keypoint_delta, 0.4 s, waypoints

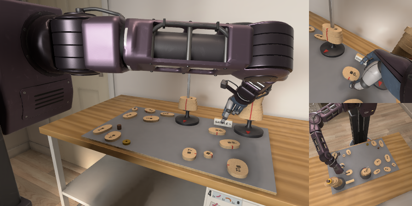R 261 274 667, -35 93 14, 36 0 93, 37, tips 12 5 105, 13 73 105, 5 36 63, -9 34 56, -18 33 50. Base. Camera 360, 0 31 95, 100 1 0

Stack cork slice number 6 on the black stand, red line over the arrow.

R502514502500499494502499503t500499500i500501500m500500500r500500500l500500500 B500500500
